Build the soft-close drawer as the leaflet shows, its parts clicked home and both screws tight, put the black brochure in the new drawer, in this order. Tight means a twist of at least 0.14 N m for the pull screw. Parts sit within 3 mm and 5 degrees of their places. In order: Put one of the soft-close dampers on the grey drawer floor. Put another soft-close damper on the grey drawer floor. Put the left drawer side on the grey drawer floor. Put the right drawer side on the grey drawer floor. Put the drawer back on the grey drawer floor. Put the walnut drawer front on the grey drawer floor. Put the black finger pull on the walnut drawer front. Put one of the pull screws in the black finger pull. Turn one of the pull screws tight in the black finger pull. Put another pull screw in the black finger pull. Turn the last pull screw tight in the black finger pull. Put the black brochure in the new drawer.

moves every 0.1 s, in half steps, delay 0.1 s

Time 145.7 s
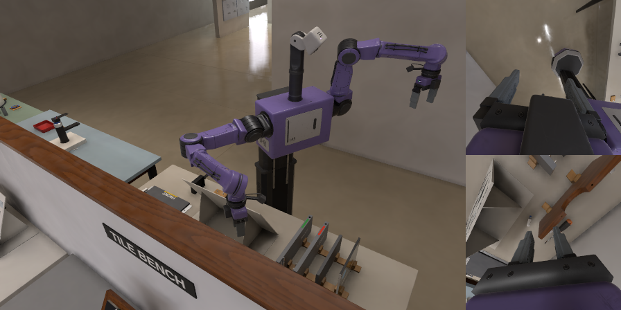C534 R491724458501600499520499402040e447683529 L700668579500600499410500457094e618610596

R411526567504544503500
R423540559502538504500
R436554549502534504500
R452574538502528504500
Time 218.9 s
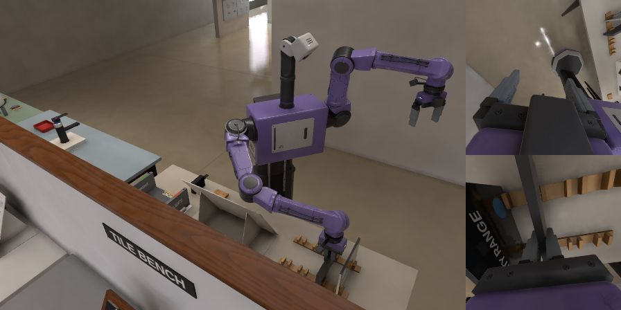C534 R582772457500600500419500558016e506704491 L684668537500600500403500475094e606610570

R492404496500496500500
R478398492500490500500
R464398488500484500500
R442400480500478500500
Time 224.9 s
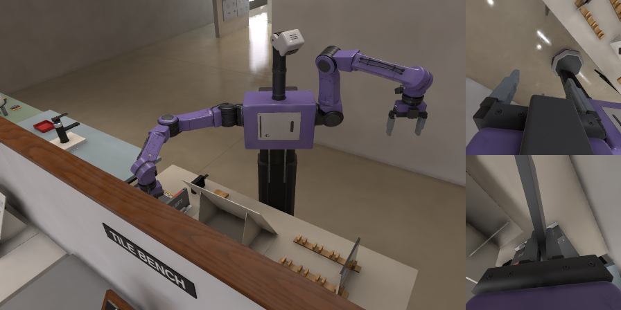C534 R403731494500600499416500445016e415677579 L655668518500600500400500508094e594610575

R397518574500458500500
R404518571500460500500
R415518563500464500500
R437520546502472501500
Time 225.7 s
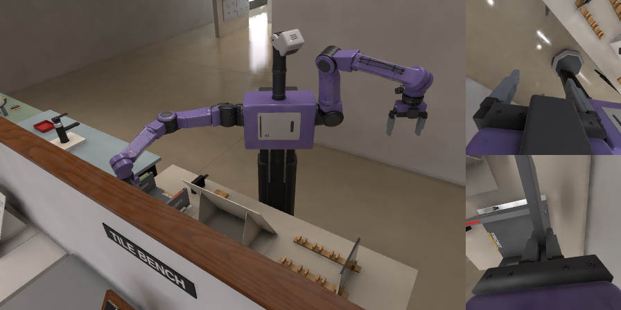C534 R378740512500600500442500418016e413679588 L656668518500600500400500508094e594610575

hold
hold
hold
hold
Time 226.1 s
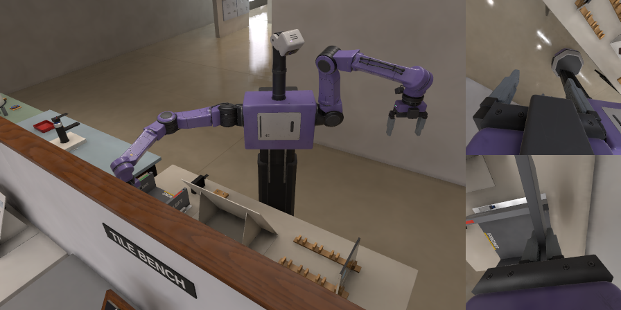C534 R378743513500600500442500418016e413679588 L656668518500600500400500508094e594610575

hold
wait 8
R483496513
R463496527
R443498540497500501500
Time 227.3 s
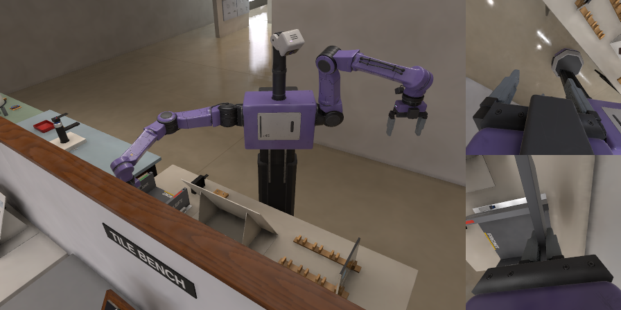C534 R376743514500600500443500418016e412679589 L656668518500600500400500508094e594610575

R434500547
R433500549
R438498545
R455500532
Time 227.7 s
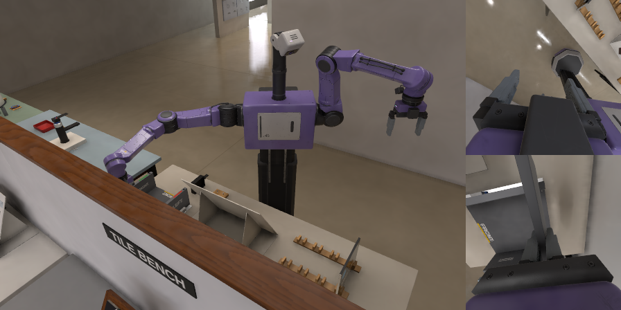C534 R365743522500600499443499418016e412680591 L655668518500600500400500508094e594610575

R473502519
R488508509
R495514504
hold
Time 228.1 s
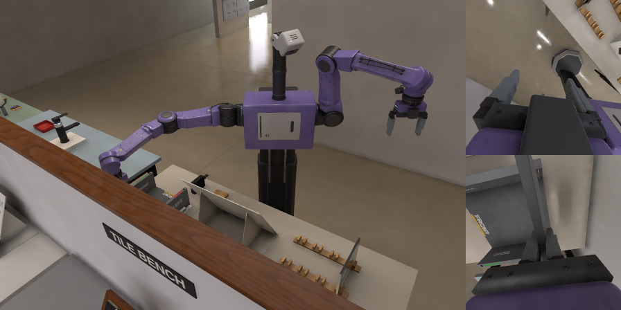C534 R360744525500600499443499418016e412680591 L655668518500600500400500508094e594610575

R499506502
hold
hold
R502498501
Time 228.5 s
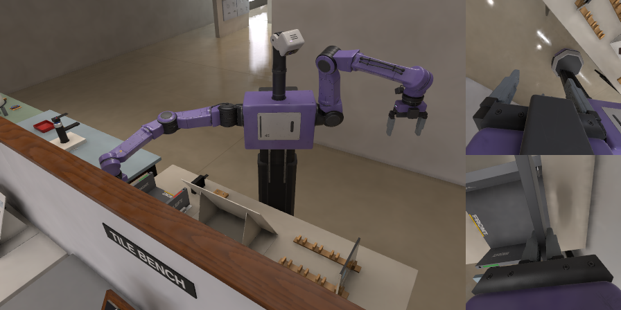C534 R359746525500600499443499418016e412680590 L655668518500600500400500508094e594610575

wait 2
R500506500500498500500
R500514500
R500520500
R500520500
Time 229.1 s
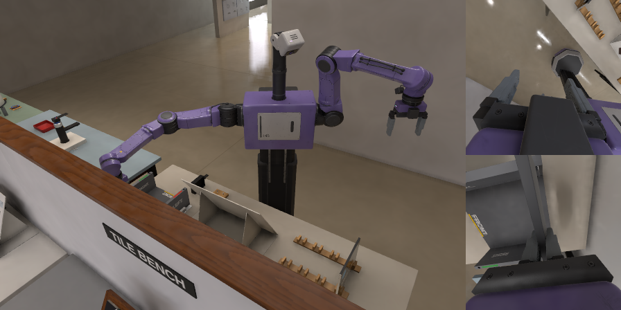C534 R359747525500600499443499418016e412681590 L655668518500600500400500508094e594610575

R503514499
R503506499502500501500
hold
hold
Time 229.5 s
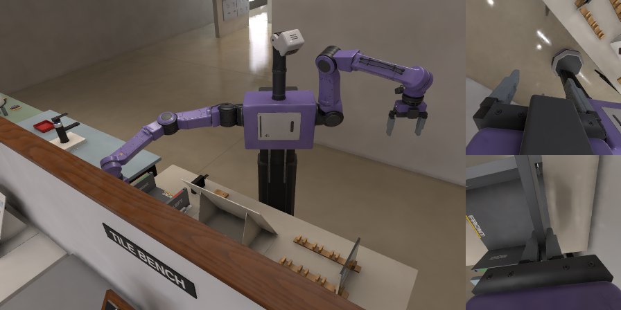C534 R359750525499600500443500418016e412681589 L655668518500600500400500508094e594610575

hold
R500520500
R500544500
R502570501
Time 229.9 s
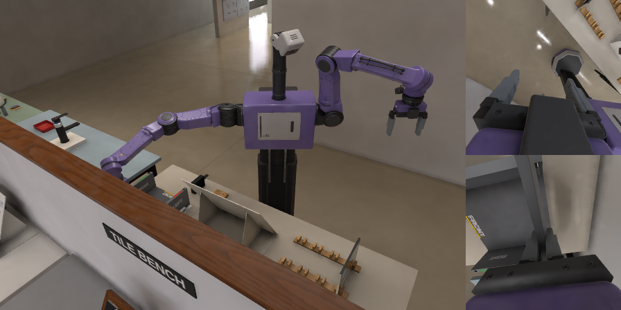C534 R359753525500600500443500418016e413682588 L656668518500600499400500508094e594610575

R501578498
R501578498500500500500
R500568500
R502554501
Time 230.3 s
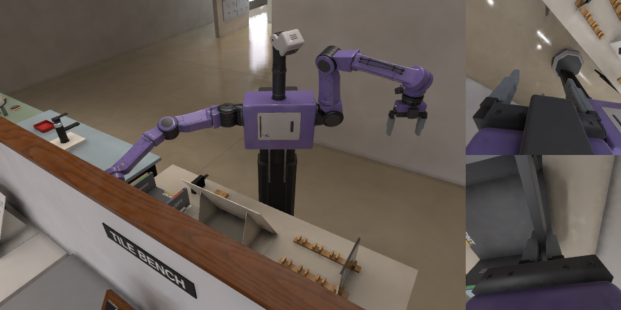C534 R359767525500600500443500418016e414686583 L655668518500600500400500508094e594610575

R502538501
R502520501
hold
R501502498
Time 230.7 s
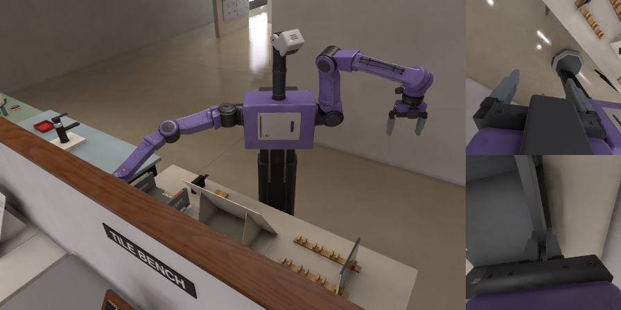C534 R359772526500600500443500418016e415688581 L656668518500600499400500508094e594610575

hold
hold
R501504498500500500516
hold
hold
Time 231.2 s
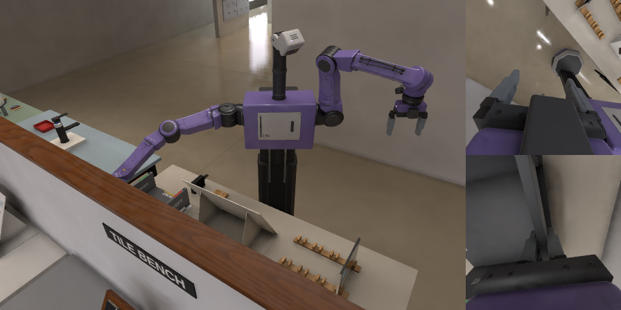C534 R360773525500600500443500418032e415688581 L656668518500600500400500508094e594610575

R499500502
hold
hold
hold
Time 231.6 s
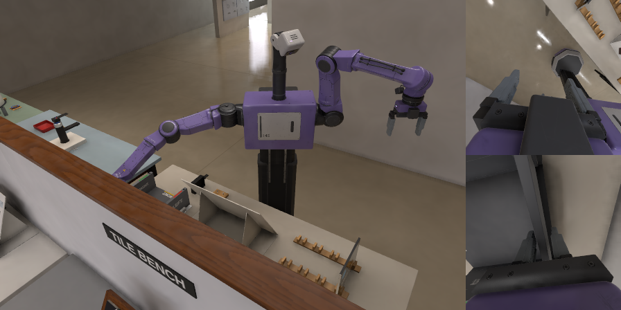C534 R359773525500600500443500418032e415688581 L656668518500600500400500508094e594610575

hold
R500480500
R500456500
R504432500500504500500
R513418501500510500500
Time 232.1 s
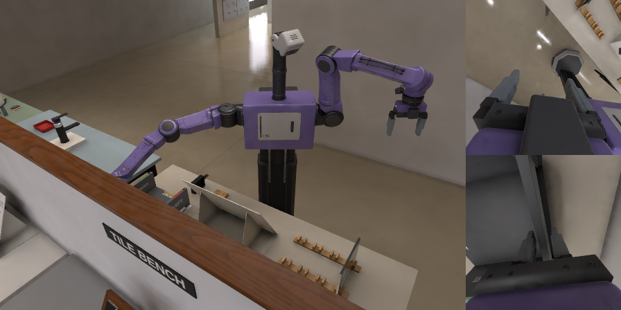C534 R359768525500600500443500418032e414685584 L655668518500600500400500508094e594610575

R532414501500528500500
R552418503500548500500
R574436505500566500500
R589454507501576498512
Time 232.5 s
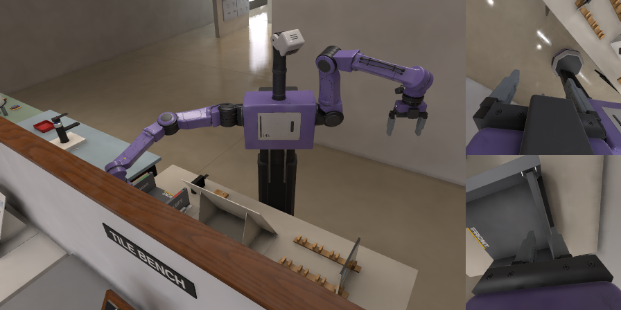C534 R365753526500600499428499431032e412681596 L656668518500600500400500508094e594610575

R601476507501582498500
R605490507501584498500
R604498506501582498500
R596500507501576498500e501500533
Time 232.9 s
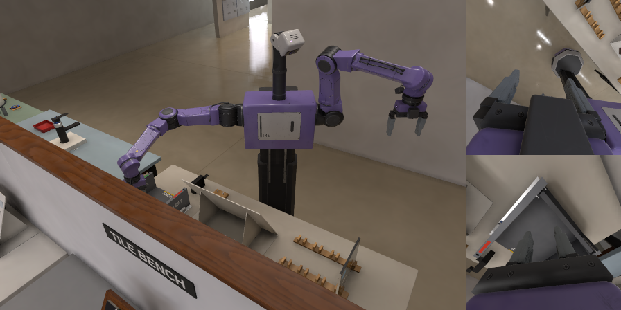C534 R383749527499600500403499474044e411682606 L656668518500600500400500508094e594610575

R580502506501562498500e501498522
R561502504501546498500e499498513
R536502503501526498500e498498508
R516500500501512498500
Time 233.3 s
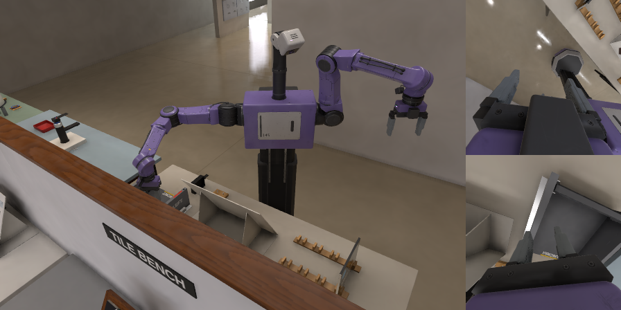C534 R396749528499600500401499510044e412682610 L656668518500600500400500508094e594610575

hold
hold
hold
hold
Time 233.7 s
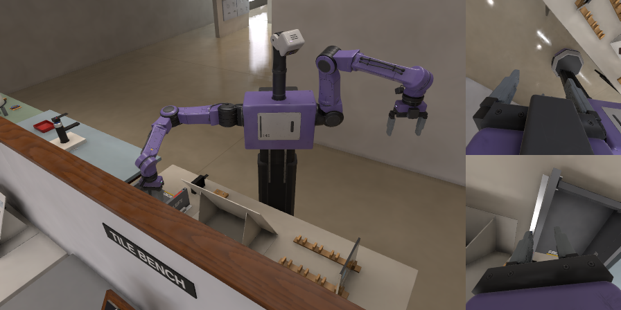C534 R397749528500600500401500513044e412682609 L656668518500600500400500508094e594610575

hold
B500500503
B500500514
B500500529
R504500498 L503500502 B500500545
B500500557
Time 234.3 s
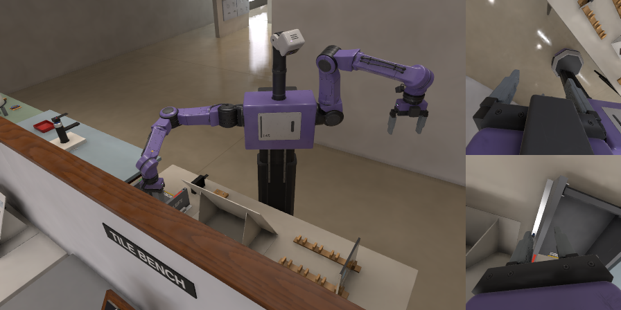C534 R402749520500600500400500508044e412682600 L660667524500600500400500503094e597610579

R504498498 B500500567
R503498500 L503502502 B500500573
R501498498 B500500576
B500500575
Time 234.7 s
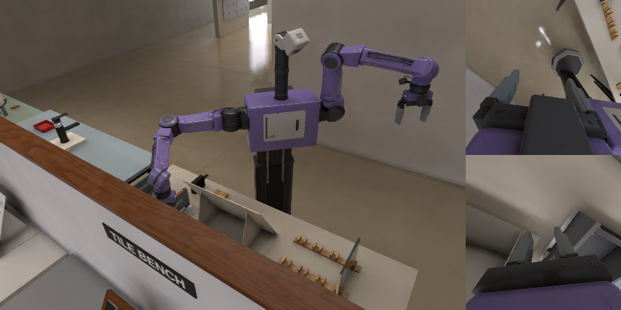C534 R424749493500600500401500488044e418682572 L676668548500600500401500483094e603610590

B501500571
B501500564
R498500501 B501500553
L499498498 B500500540
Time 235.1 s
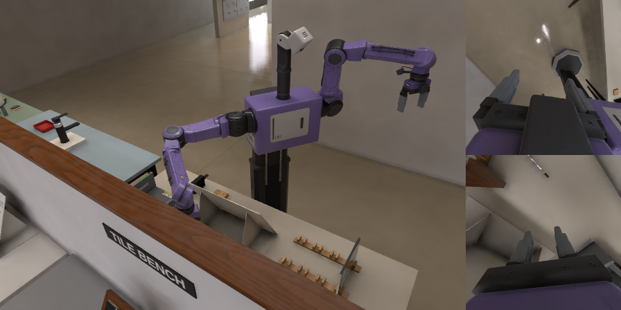C534 R450749471500600500405500469044e428682549 L687668575500600499407500464094e606610601

R497500502 B500500525
R497500502 L497498499
R495502503 L498500497
R496502500
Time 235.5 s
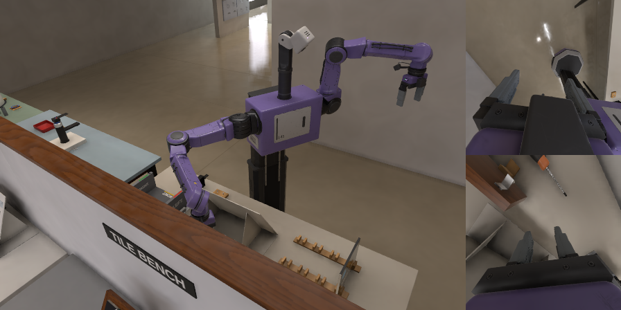C534 R459749466500600500407500463044e431682544 L689668584500600499409500458094e607610603

hold
hold
L501500502
hold
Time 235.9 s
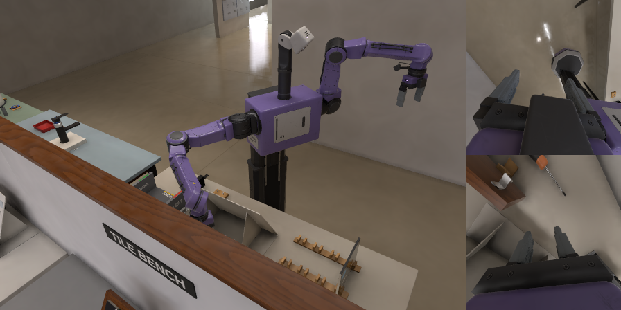C534 R458749466500600500407500463044e431682544 L689668583500600500409500459094e607610603

hold
R502498499500502500500
R510490494500518500500
R520478486500536500500
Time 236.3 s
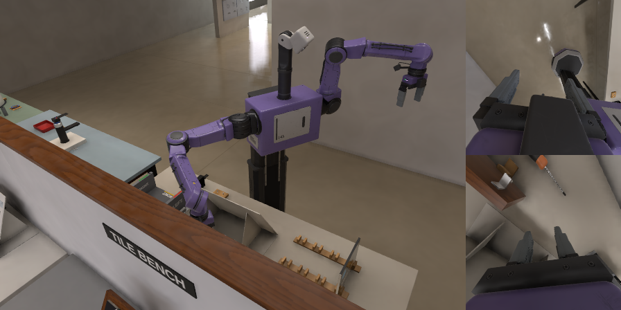C534 R459748466500600500406500466044e431682544 L688668583500600500409500459094e607610603

R534466478500560500500
R543460471500576500500
R550460467500588500500
R554464465500592500500
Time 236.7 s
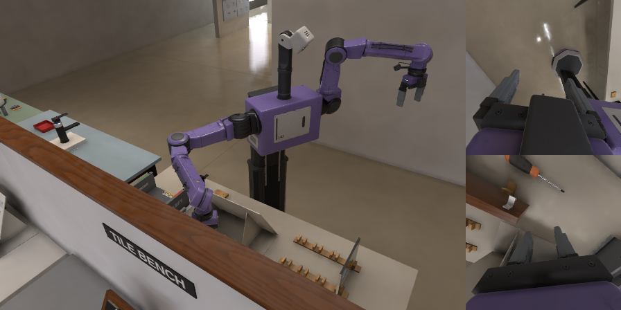C534 R466742461500600500400500508044e434681538 L689668583500600499409500459094e607610603

R555470464500594500500
R557476463500594500500
R557484463500594500500
R559490462500592500500
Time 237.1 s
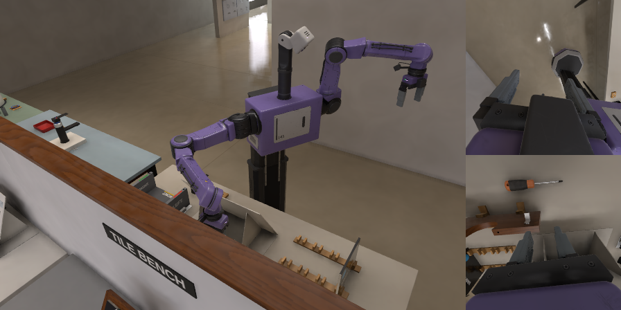C534 R476737454500600501422500562044e439679530 L689668583500600499409500459094e607610603

R560496461498592501500
R562498460498592501500
R562498460498594501500e545502454
R560498461500594500500e546506455
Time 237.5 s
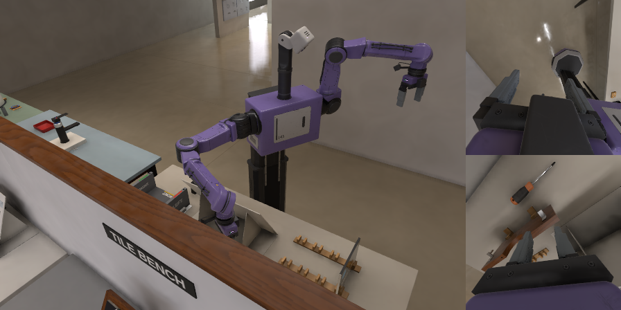C534 R487737447500600500469500595044e447678521 L689668583500600500409500459094e607611603

R560500461500594500500
R560500461500592500500
R560500461497590499500
R556502465497584499500
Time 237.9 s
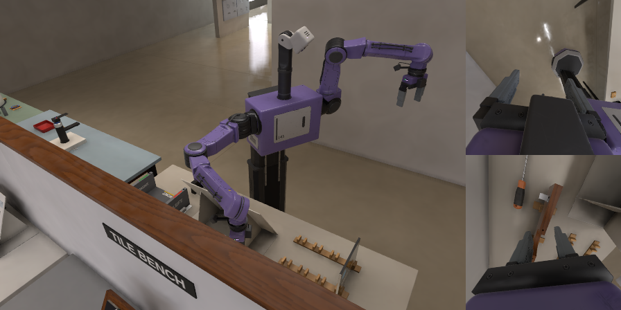C534 R498737440500600501526500597044e457679513 L689668583500600499409500459094e607610603

R544508472497566499500
R530520480500546500500
R516532488500526500500
R506538494
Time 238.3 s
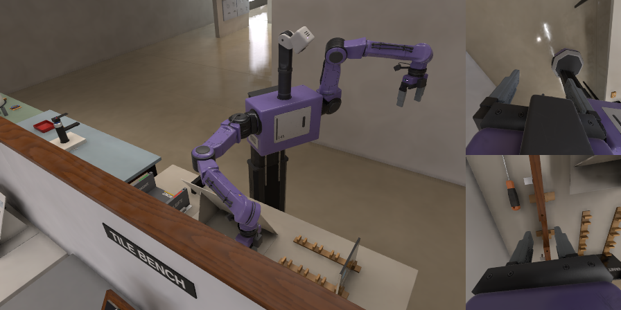C534 R504740436500600500556500583044e463681509 L689668583500600499409500459094e607610603

R502530499500504500500
hold
hold
hold
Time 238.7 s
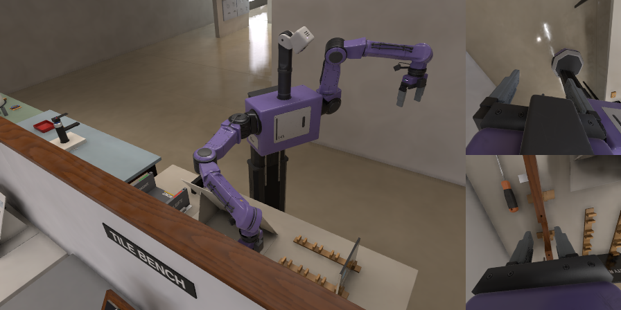C534 R504743435500600500558500581044e464682508 L688668583500600500409500459094e607610603

hold
hold
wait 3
R510512494
R520528486
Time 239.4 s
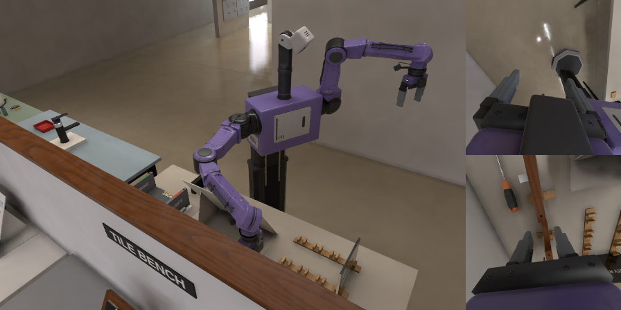C534 R505744435500600500558500581044e464682508 L689668583500600499409500459094e607610603

R527548482
R523560484
R516572491
R507576496
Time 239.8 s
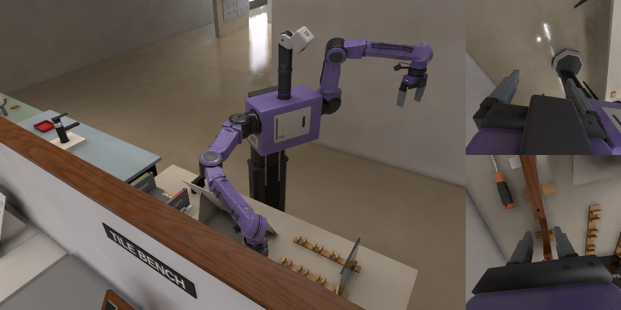C534 R509754432500600501558500581044e470686506 L689668583500600500409500459094e607610603

R502574499
R500568500
R500556500
R501542502
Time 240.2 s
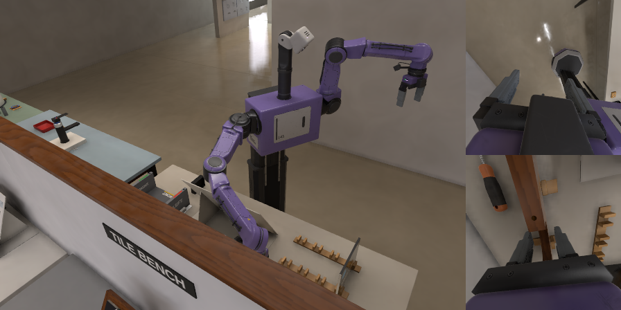C534 R509766432500600501558500582044e473692505 L688668583500600499409500459094e607610603

R500524500
hold
hold
R501498502499500498460
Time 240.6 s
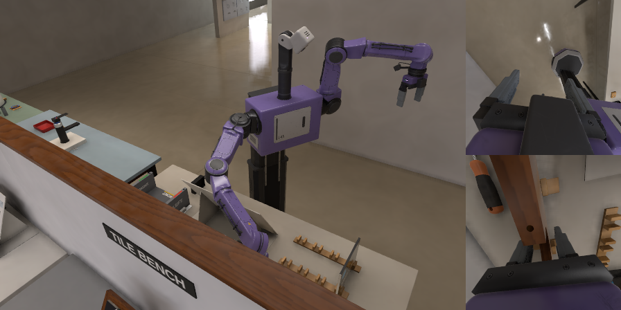C534 R509770432500600500558500582044e474693505 L689668583500600499409500459094e607610603

R500498500500500500460
R498500501500500500468
hold
hold
hold
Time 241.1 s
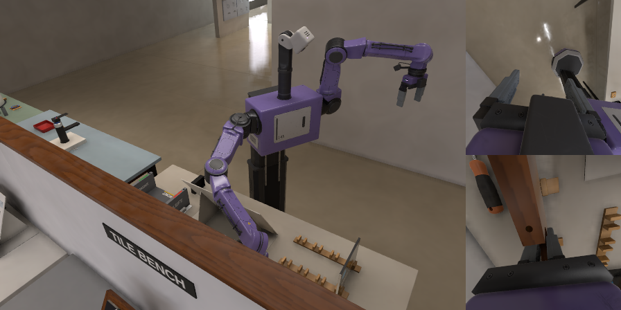C534 R509769432500600500558500581018e474693505 L689668583500600499409500459094e607610603

R500500500
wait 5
R497502499
hold
hold
hold
hold
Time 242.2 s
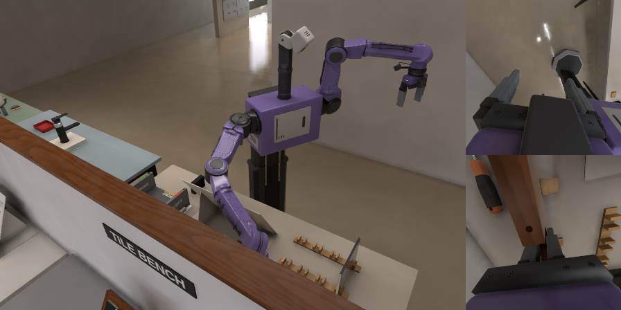C534 R509769432500600500558500581018e474693505 L689668583500600499409500459094e607610603

R498476501
R498450501
R499414498
R496394500497496499500
R488380503498490501500
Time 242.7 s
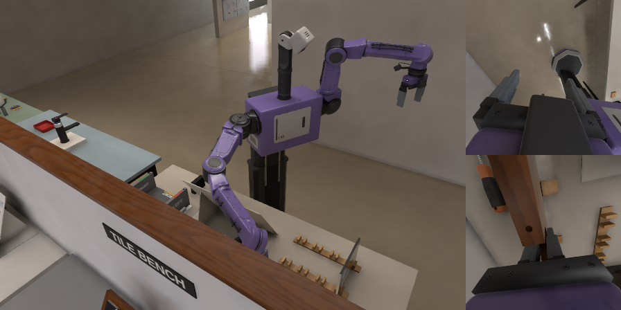C534 R509761432500600501558499581018e471688506 L688668583500600500409500459094e607611603

R479376507500484500500
R470372508500480500500
R463376508499476498500e464458518
R466394508499478498500
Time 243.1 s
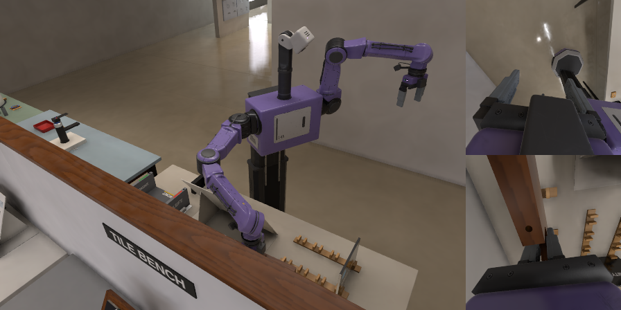C534 R504740433499600500549500587018e465679508 L689668583500600500409500459094e607610603

R473420509499484498500
R487452505500490500500
hold
R502490499
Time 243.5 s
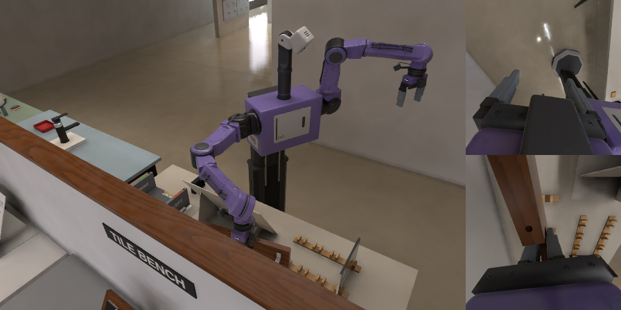C534 R499728435500600500540500591018e462676510 L688668583500600500409500459094e607611603

hold
hold
hold
hold
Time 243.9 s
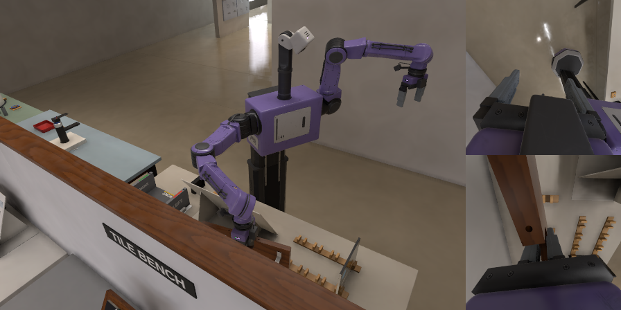C534 R500727434500600500540500592018e462676509 L688668583500600500409500459094e607611603

R502494503
R500492504
hold
hold
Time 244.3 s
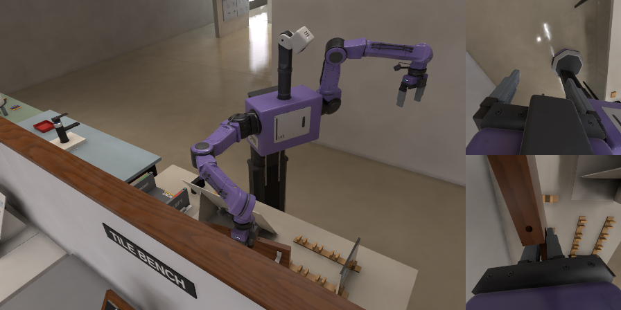C534 R500727434500600500540500592018e462676510 L689668583500600500409500459094e607611603

hold
R501496502
hold
B498500497
B492500489
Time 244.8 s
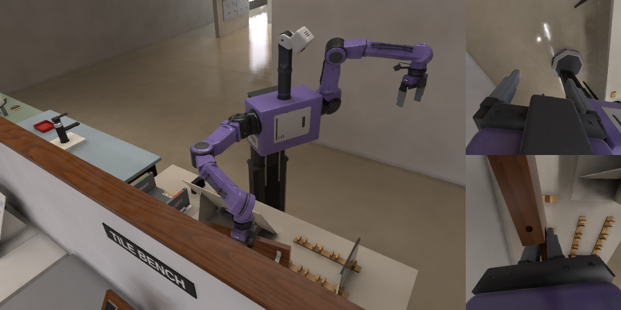C534 R500727434500600500540500592018e462676510 L688668583500600500409500459094e607611603

B482500475
R494492506 L497498506 B473501461
L492496510 B464502449
L493494507 B457502439
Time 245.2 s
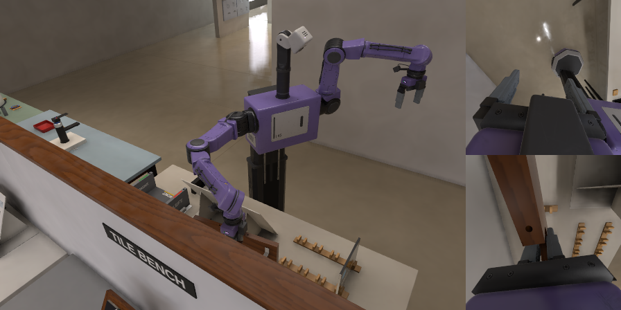C534 R483727446500600500547500588018e448676528 L683668579500600500406500466094e602611607

R496494508 B451503433
B446504426
L503502503 B443504422
R500492506 B442504421
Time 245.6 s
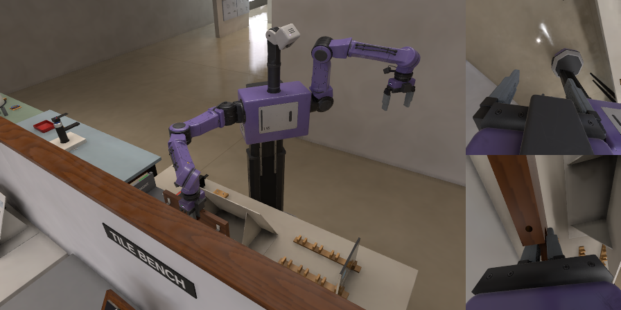C534 R443727482500600500564500577018e425676572 L666668572500600500401500486094e592611616

B443504421
R500494503500502500500 B444504423
R504494501 B448504429
R506494499 B453503437
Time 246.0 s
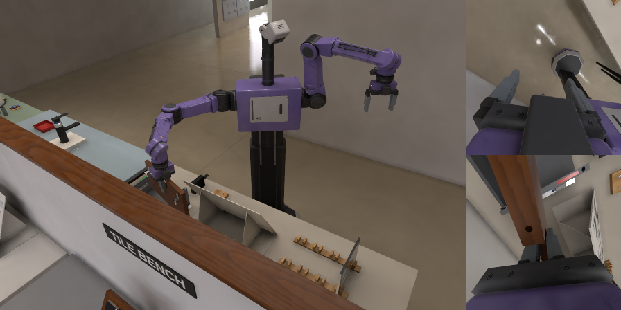C534 R408727532500600500580500560018e412676622 L645667569500600500400500508094e584611628

L507502499 B460502447
B468502458
R505496494 B477501469
B487501482
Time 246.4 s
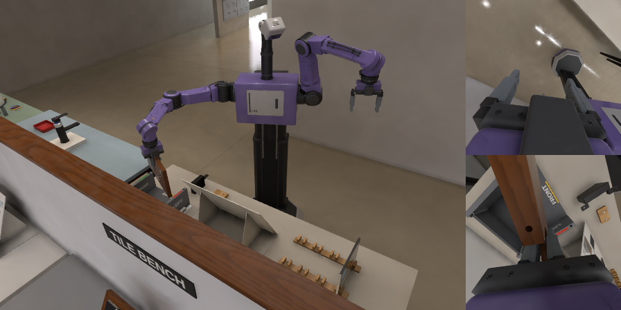C534 R392727569500600500588500547018e409676653 L633667570500600499403500523094e581611636

R506498491 L504502495
hold
R505498493500498500500
L504502501
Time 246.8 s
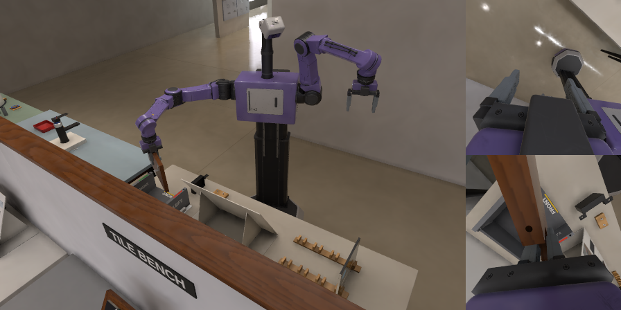C534 R392727572500600500589500546018e409676655 L632668570500600500403500525094e581611637

hold
hold
hold
hold
